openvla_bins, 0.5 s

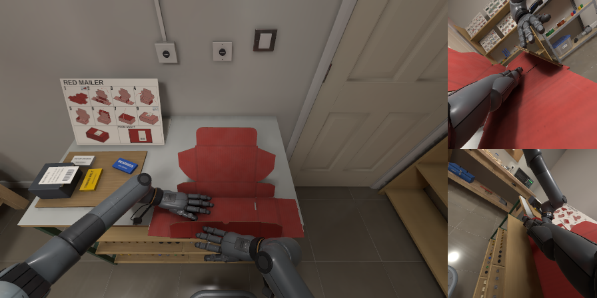R 5 339 640, -23 56 79, -91 -41 3, 28, tips 58 103 74, 33 143 97, 6 152 102, -22 142 101. L -141 254 777, 31 61 73, -95 20 24, 28, tips 58 -103 74, 33 -142 97, 6 -153 101, -22 -143 98. Base. Head 0 50. Camera 1516, 0 -65 -76

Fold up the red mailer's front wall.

130 123 147 125 135 123 72 128 128 128 128 128 128 128 128 128 128 130 125 128 128 128 128 128 128 34 128 128 128 128 128 128 128 128 129 128 128 128 128 128 128 128 128
